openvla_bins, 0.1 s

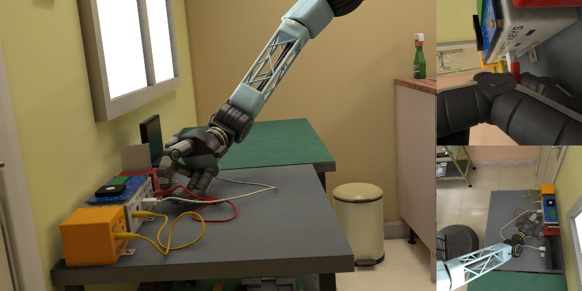R -109 85 985, -53 51 -68, 33 86 39, 2, tips 0 -4 166, 30 -54 61, 0 21 176, -30 20 178. Camera 1126, -10 -98 -20

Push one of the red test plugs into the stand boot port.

126 129 129 129 129 128 0 128 128 128 128 128 128 128 128 128 128 128 128
